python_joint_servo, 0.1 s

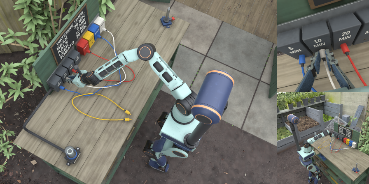R joints 24 68 54 88 61 -40 -92, 776 93 90, 71 -1 -71, -1 -100 0, 18. Torso joints 389. Base. Camera 65 707 1777, 15 -40 -90, -89 -46 6
arm.servo_j([0.416, 1.184, 0.939, 1.533, 1.071, -0.695, -1.600])
arm.gripper.move(0.018)
torso.move(0.389)
base.move(0.000, 0.000, 0.000)

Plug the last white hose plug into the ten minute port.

arm.servo_j([0.414, 1.181, 0.939, 1.529, 1.093, -0.693, -1.617])
arm.gripper.move(0.031)
